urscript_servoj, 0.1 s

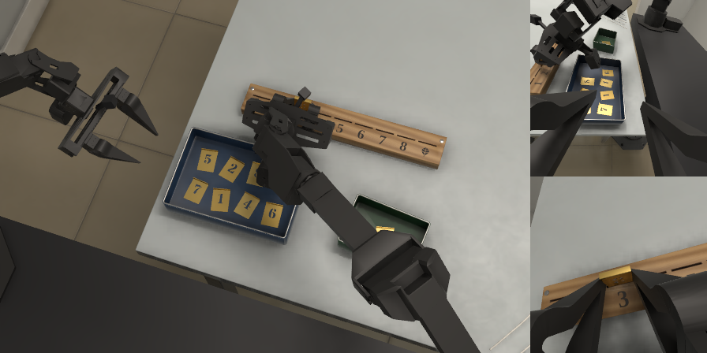R joints 56 58 47 -43 56 -104, 525 5 41, 69 0 -73, -2 -100 -2, 29. L joints 20 1 123 64 63 64, 328 200 172, -13 -81 -58, -99 17 -2, 51. Camera -56 -220 1297, 32 18 -93, 33 -94 -7
servoj([0.9699, 1.0145, 0.8197, -0.7541, 0.9714, -1.8166]) # right
rq_move(143) # right
servoj([0.3463, 0.0195, 2.1502, 1.1155, 1.1047, 1.1213]) # left
rq_move(58) # left

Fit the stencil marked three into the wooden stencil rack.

servoj([0.9700, 1.0183, 0.8114, -0.7512, 0.9779, -1.8208]) # right
rq_move(182) # right
